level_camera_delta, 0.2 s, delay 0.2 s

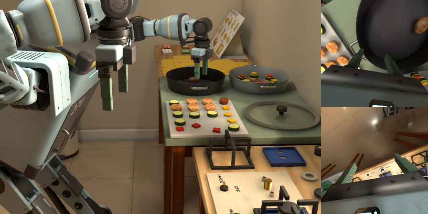R -101 317 883, 0 100 0, 19 0 98, 110. L 177 533 1759, 0 100 0, 53 0 85, 62. Base. Camera 629, 0 36 93, 100 0 0

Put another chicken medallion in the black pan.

R500501500500500500500 L510503402500504501500 B500500500
